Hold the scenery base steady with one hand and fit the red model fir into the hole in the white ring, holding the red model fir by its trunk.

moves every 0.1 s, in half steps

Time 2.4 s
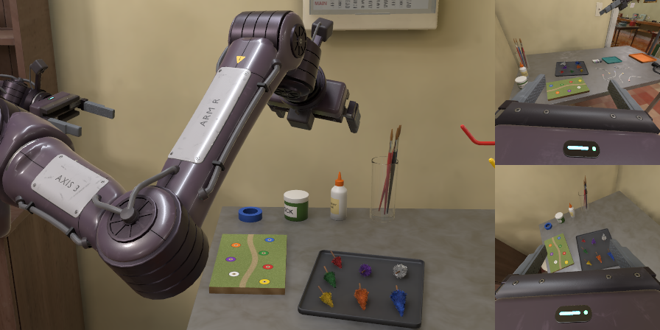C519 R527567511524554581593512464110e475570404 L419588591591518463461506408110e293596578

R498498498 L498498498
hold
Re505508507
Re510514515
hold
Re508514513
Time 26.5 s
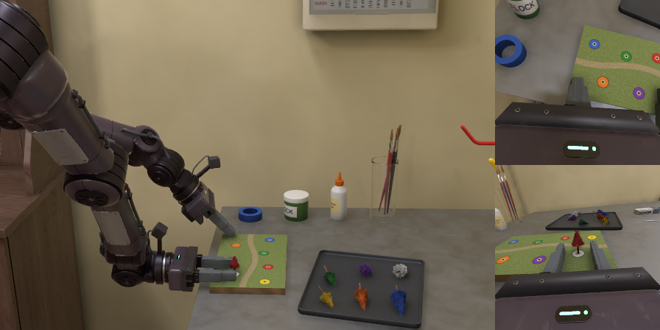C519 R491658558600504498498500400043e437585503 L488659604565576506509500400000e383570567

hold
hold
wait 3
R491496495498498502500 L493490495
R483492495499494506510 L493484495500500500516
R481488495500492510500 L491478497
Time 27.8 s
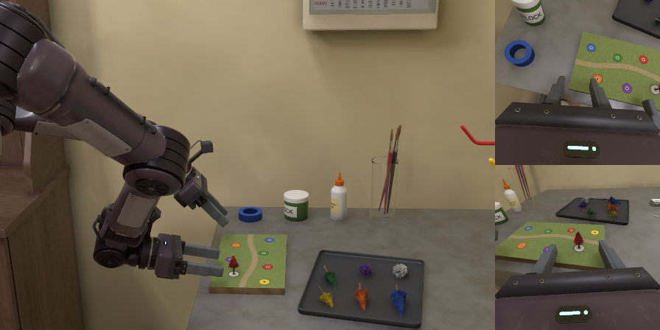C519 R482653558595527515516497401079e463578495 L483649604565576506509500400049e369576575

R475480496496480525500 L475466494
R475478496494482525509 L475468496500500500522
R477478498496482523500 L475472496
R479478497497484521510 L479476497500500500518
R481480497497486517500 L481480497
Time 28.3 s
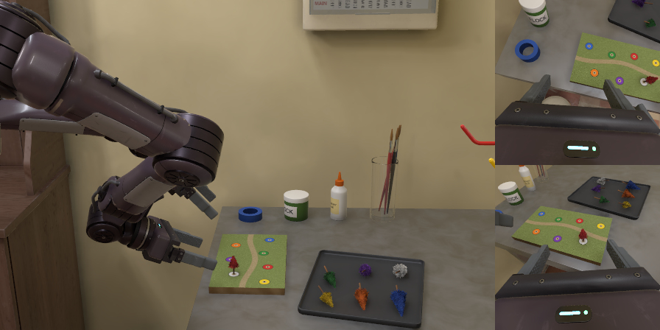C519 R476648557583548529533499406100e476571485 L477641603565576506509500400095e359578579

R484480499496488515509 L481482497500500500517
R486482498498492511500 L485486496
R489486496499494506500 L489490498
R491494497499496504500 L493494497
L498496498
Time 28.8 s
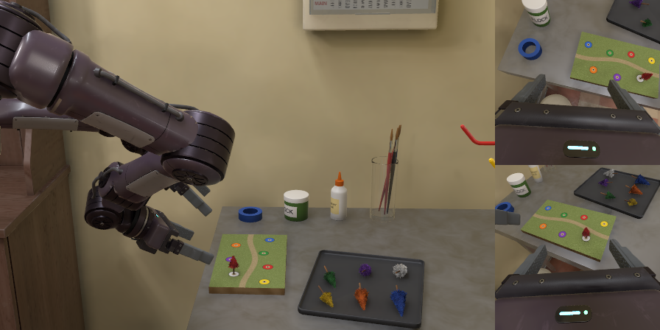C519 R473645557577555533540500408109e480568480 L474639602565576506509500400109e355578581

hold
R500498498
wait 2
R500500500
hold
R498500500
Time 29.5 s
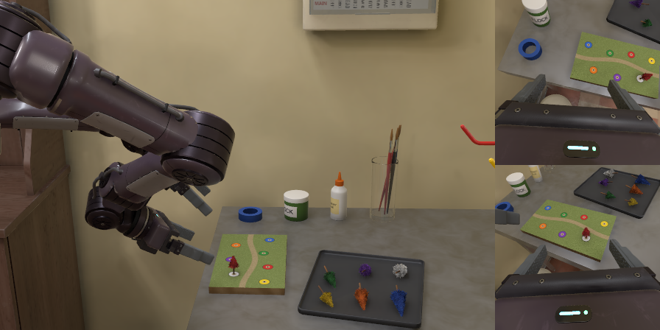C519 R474645557577554533539500408109e480569480 L475639603565576506509500400109e355578581

hold
hold
hold
hold
hold
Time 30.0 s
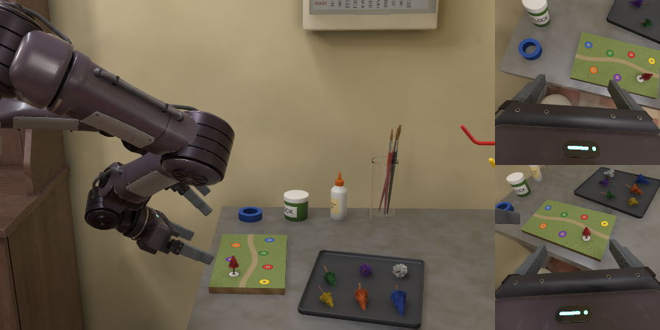C519 R473645557577554533539500408109e480569480 L475639603565576506509500400109e355578581

hold
hold
hold
hold
hold
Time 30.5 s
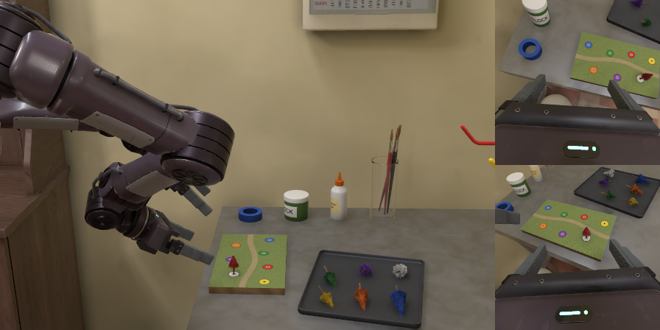C519 R473645557577554533539500408109e480569480 L475639603565576506509500400109e355578581

done
